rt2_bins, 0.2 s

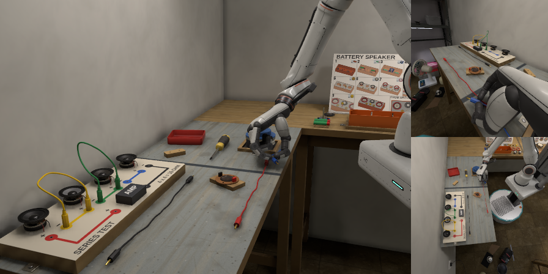R 399 -204 822, -6 51 -86, 97 22 7, 0, tips 25 51 154, 26 78 157, 9 63 96, -14 59 85, -31 57 77. Base. Camera 641 865 1232, -4 -96 -29, -100 4 -2

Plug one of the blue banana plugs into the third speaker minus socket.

0 129 129 141 127 116 130 255 128 128 128 128 128 128 128 128 127 128 128 127 128 128 128 128 128 128
